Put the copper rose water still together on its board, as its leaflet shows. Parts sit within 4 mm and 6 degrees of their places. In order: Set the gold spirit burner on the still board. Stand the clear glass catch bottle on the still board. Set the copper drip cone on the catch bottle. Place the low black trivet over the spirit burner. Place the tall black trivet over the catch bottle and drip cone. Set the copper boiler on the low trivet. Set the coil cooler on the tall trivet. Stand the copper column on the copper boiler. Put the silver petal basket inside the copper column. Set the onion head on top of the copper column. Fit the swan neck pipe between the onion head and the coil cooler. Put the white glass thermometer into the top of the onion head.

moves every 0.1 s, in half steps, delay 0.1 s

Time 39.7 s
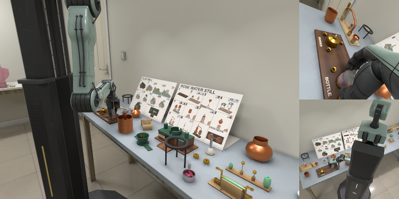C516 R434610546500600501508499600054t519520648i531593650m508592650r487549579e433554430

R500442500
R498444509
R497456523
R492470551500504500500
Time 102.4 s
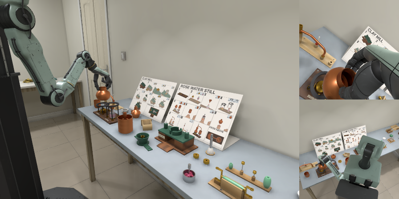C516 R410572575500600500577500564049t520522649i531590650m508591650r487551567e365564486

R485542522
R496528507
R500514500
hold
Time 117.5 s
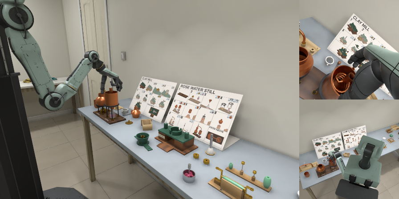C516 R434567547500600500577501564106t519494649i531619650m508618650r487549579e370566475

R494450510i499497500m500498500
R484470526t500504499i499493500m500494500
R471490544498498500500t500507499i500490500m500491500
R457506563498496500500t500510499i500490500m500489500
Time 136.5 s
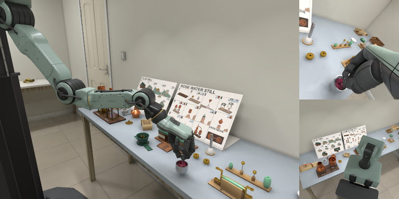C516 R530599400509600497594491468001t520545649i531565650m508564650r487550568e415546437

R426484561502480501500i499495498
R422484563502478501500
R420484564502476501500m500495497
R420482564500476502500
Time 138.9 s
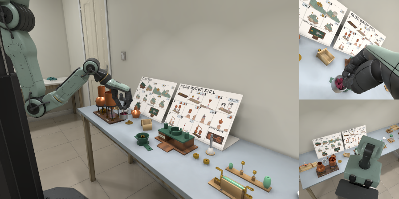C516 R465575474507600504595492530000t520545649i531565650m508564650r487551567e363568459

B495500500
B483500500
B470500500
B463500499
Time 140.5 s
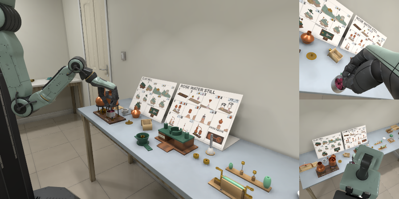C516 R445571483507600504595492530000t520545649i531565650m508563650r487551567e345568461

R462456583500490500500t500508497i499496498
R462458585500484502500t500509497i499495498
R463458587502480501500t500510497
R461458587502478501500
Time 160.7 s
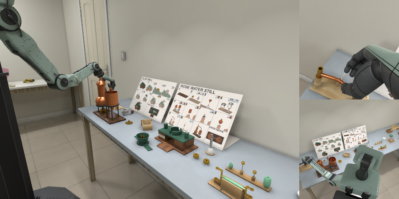C516 R408587631492597523579492560028t519533648i531580650m508580650r487548580e360548517

R500502502502500500500
hold
hold
hold
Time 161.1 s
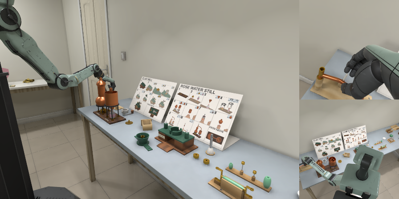C516 R408588632492597524579492560028t519533648i531580650m508580650r487548580e360548517

hold
R501508498
R501518498
R500526498500498500500
R500530500
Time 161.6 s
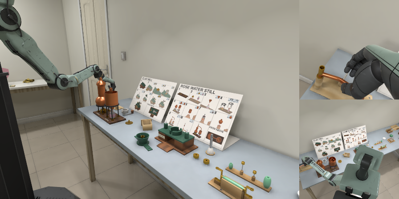C516 R409590632492597524579492560028t519533648i531580650m508580650r487548580e360548517

R500526498
R500516498
R500508500
hold
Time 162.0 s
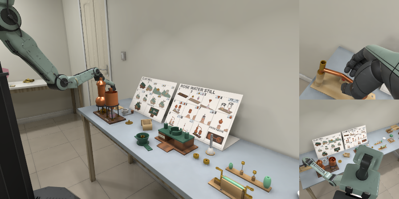C516 R409595632492597524579492561028t519533648i531580650m508580650r487548580e360548517

hold
Rt500501500i500499500m500498500
Rt500504500i500496500m500495500
Rm500495500
Rt500504500i500496500m500494499
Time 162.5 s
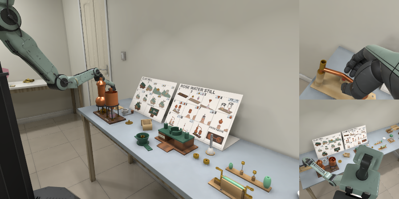C516 R409595632492597524579492561023t519535648i531578650m508577650r487548580e360548517

Rt500503500i500496500m500494499
Rt500503500i500496500m500495500
Rt500503500i500496500m500496500
Rt500503500i500496500m500496500
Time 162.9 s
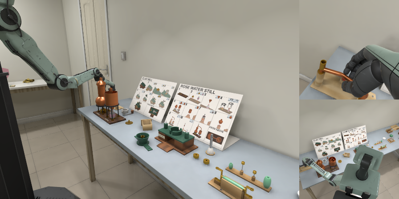C516 R409595632492597524579492561015t520538648i531573650m508571649r487548580e360548517

Rt500503500i500496500m500495500
Rt500499500i500496500m500501500
Ri500495500m500501500
Ri500495500
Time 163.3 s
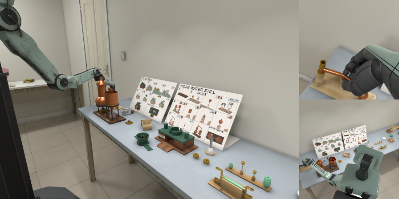C516 R409595632492597524579492561010t520540649i531569650m508568650r487548580e360548517

Rt500504499i500500499m500497499
Rt501510498i499499499m499495498r500500498
Rt501515496i499497498m499493497r500500496
Ri499495498
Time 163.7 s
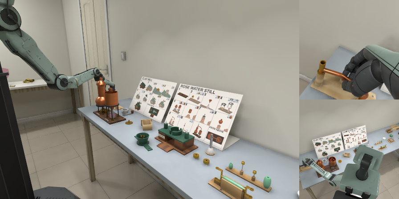C516 R409595632492597524579492561008t520541648i531568650m508568650r487548579e360548517

Rt501511497i499494498r500500496
R500494498m500493497r500500497
R500488498r500500497
R502480500r500501497
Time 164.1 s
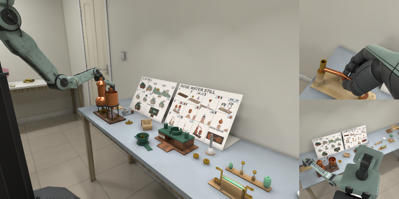C516 R409595632492597524579492561007t520541648i531568650m508567649r487548574e360549516

R500474500
R500474500m499494498r500501497
R500480500
R500488500r500501497
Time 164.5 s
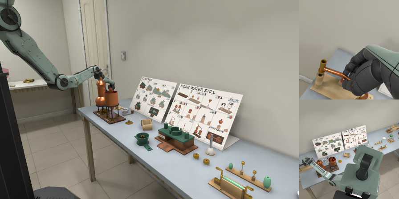C516 R409590632492597524579491561007t520541648i531568650m508567649r487549571e360548517

R500494500
hold
Rr500502499
R500498498
R502490489
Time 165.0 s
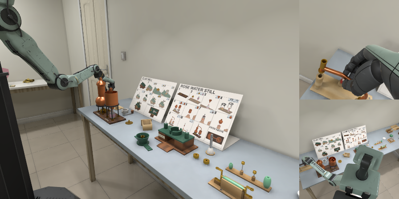C516 R409589632492597524579492561007t520541648i531568650m508567650r487551568e360548517

R505478478
R511460460
R516444445
R517434434498498500500
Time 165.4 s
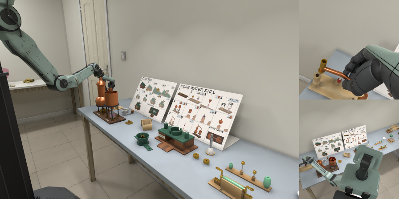C516 R410582625492597524579491561007t520541648i531568650m508567650r487552568e361551512

R518430428
R520426426496498501500
R520426426
R520424426496498501500
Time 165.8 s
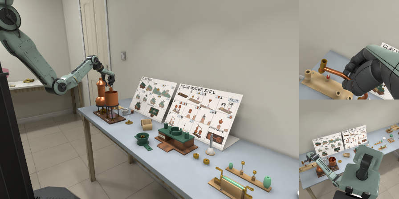C516 R414569612492597524578492561007t520541648i531568650m508567650r487552568e362554507

R519426424
R519428422496498501500
R517430422
R516432418496498501500
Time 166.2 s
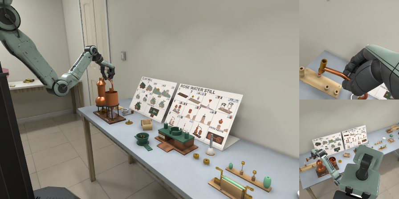C516 R418551593492597522578492563007t520541648i531568650m508567650r487552568e367554503

R513440415
R508450412
R506460410
R504474421
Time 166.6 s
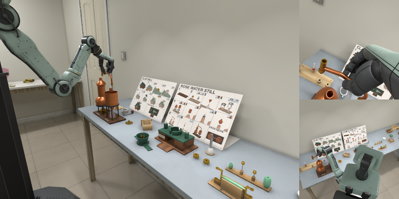C516 R421539576492597522577492563007t520541648i531568650m508567650r487552568e371554500

R504490439
R504508464t500511497m500494497
R503518485
R499512496498498500500
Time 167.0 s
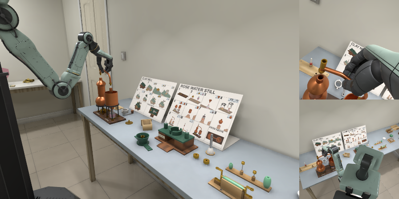C516 R422537563492597521577493563007t520541648i531568650m508567650r487552568e372556494

hold
hold
R500500500
R502504500499500502500
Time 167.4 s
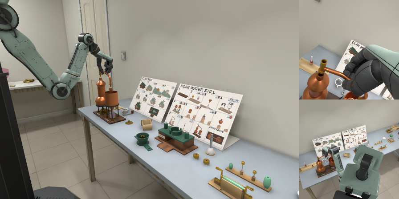C516 R422538562491597521577493564007t520541648i531567650m508567650r487552568e372556494

R502510500
R500510500499500502500
R500510500
R500508500
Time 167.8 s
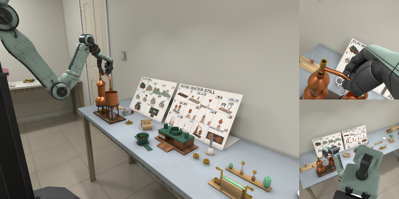C516 R422541562489598519577495564007t520541648i531567650m508567650r487552568e372557493

R500510500
R500510500
R500510500
R500508498
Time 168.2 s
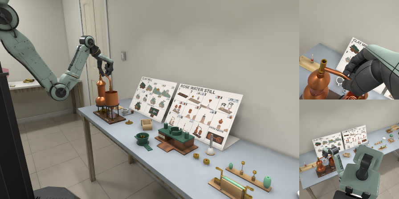C516 R422543563490598519577496564007t520541648i531567650m508567650r487552568e371557492

R500508498
R500506500
hold
hold
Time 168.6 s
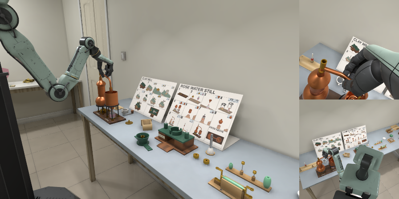C516 R422544562490598520577495564007t520541648i531567650m508567650r487552568e370558491

Rt500507498i499497499m500496498
Rt500501500i500499500m500499500
Rt500499500i500501500m500501500
hold
Rt500499500i500501500m500501500
Ri500502500m500501500
Rt500496500i500504500m500504500
Rt500493500i500508500m500509500r500498505
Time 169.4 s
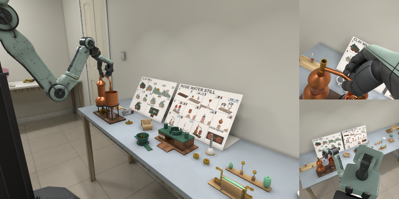C516 R422544562490598520577495564012t519538649i531570650m508569650r487552568e370558491

Rt500494500i500508500m500509500r500499506
Rt500498500r500499506
Rr500499506
Rr500498505
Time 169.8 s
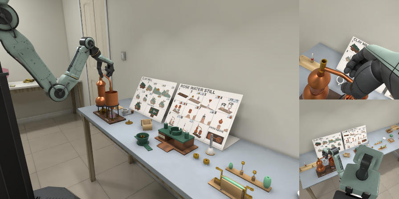C516 R422544562490598520577495564025t519533649i531578650m508578650r487550575e370558491

Rr500498505
hold
hold
R500488500
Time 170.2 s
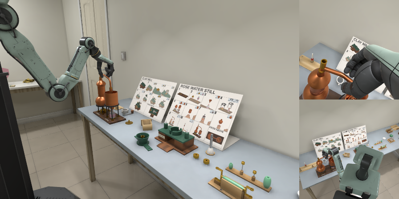C516 R422544562490598520577495564025t519534649i531578650m508578650r487548579e370558491

R500476500
R501466506
R501462514t500498500i500502500m500502500
R503462540t500496500i500504500m500504500
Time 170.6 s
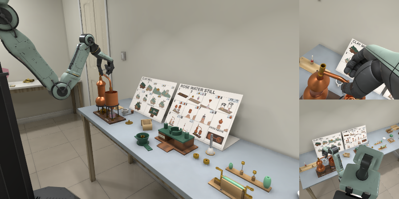C516 R422539563490597520577495564025t519534649i531578650m508578650r487548580e372556494

R506472568500500498500i500504500m500504500
R506488589497502495500
R502504598496502493500
R498526595498500492500
